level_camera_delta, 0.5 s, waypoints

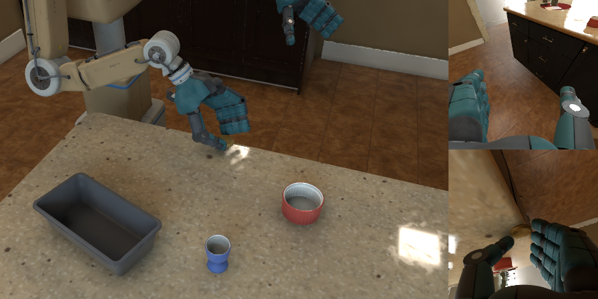R 23 706 905, 60 78 -20, 56 -22 80, 36, tips 0 -34 181, 43 28 183, 14 28 183, -14 28 183, -43 28 183. L 313 660 1417, 47 55 -69, -84 2 -55, 156, tips 0 97 180, 43 -93 183, 14 -93 183, -14 -93 183, -43 -93 183. Camera 741, 2 64 77, 100 -2 0

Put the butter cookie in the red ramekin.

R499504501501501501471t500513497i500494500m500494500r500494500l500494500 L500500500500500500500
